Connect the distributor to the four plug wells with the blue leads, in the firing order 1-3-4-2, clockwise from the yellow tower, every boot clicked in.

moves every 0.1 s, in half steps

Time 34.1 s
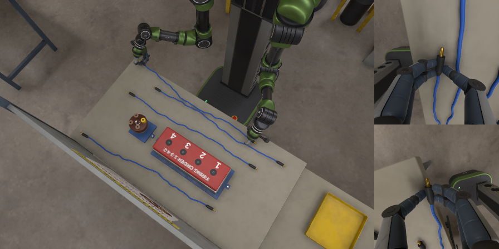C571 R409868484501600502573498569012t500471644i512500645m488501644e503839501 L565868354502600502433502426008t500518643i512493646m488494645e592839446

Rt500509499i500492497
Rt500510498i500491496m500495498
Rt500512497i500490495m500494497
Rt500513497m500493497
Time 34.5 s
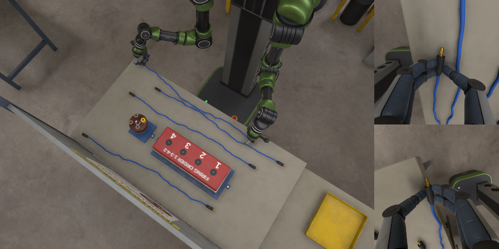C571 R409868484501600502573498569011t500472644i512499646m488500644e503839501 L565868354502600502433502426008t500518643i512493646m488494645e592839446

Ri500489495
Rt500514496i500488494m500492496
R500500500500500500500
Rt500516496i500487493m500491496
hold
Rt500517495i500485492m500490495
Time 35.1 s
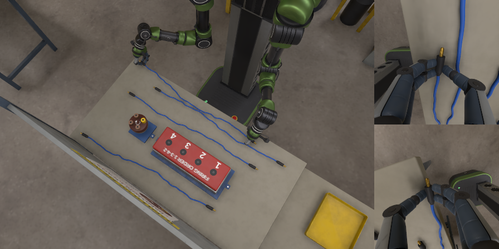C571 R409868484501600502573498569010t500473644i512499646m488500645e503839501 L565868354502600502433502426008t500518643i512493646m488494645e592839446

Rt500518495m500489494
hold
Rt500519494i500483491m500488493
hold
Rt500514496i500487493m500491495
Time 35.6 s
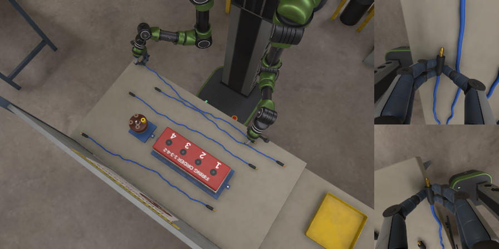C571 R409868484501600502573498569010t500473644i512499646m488500644e503839501 L565868354502600502433502426008t500518643i512493646m488494645e592839446

R503502500t500504499i500496498m500497499
R503502500502500499500t500499500i500501500m500501500
Rt500498500i500502500m500502500
R503502500t500497500i500503500m500504500
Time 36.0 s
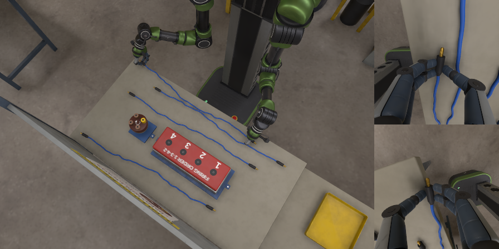C571 R410868484502600502573497569013t500471644i512501647m488502645e503839501 L565868354502600502433502426008t500518643i512493646m488494645e592839446

Rt500495500i500505499m500506500
Rt500484501i500524499m500524501
Rt500472501i500529501m500531502
Rt500471500i500528501m500528501
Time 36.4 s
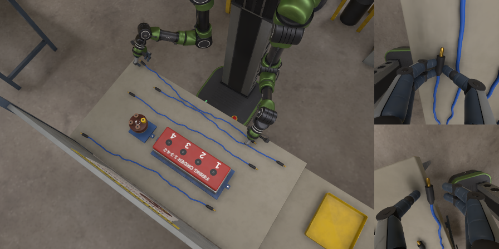C571 R410868484502600502573497569055t500453645i512524647m488526647e503839501 L565868354502600502433502426008t500518643i512493646m488494645e592839446

Rt500476498i500519500
Rt500486498m500508500
Rt500494499
Rt500500501
Rt500504501
Rt500506501
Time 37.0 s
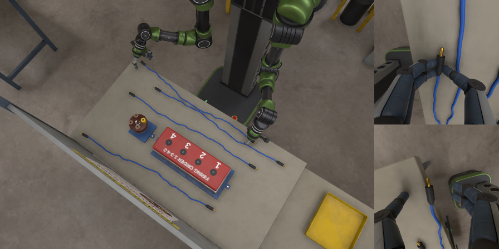C571 R410868484502600502573497569085t500436644i512538646m488538647e503839501 L565868354502600502433502426008t500518643i512493646m488494645e592839446

Rt500508501
Rt500508501
Rt500508501
Rt500508501
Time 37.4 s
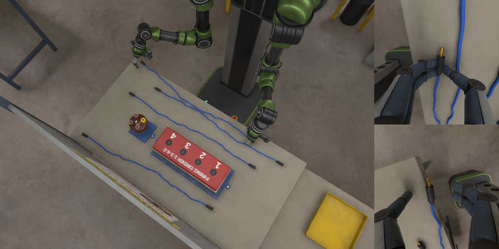C571 R410868484502600502573497569078t500443645i512538646m488538647e503839501 L565868354502600502433502426008t500518643i512493646m488494645e592839446

Rt500507501
Rt500507501
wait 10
Rt500503500
hold
Rt500502500
hold
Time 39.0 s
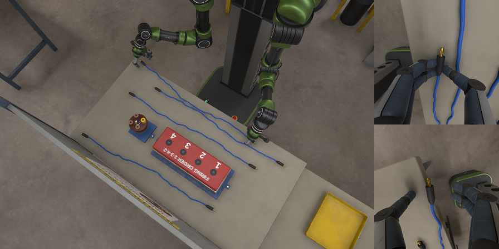C571 R410868484501600502573498569072t500449646i512538646m488538647e503839501 L565868354502600502433502426008t500518643i512493646m488494645e592839446

hold
hold
Rt500501501
hold
hold
hold
Rt500501500
Rt500501500
Rt500500499
Rt500499500
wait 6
R502502499
R502496499
R502488499
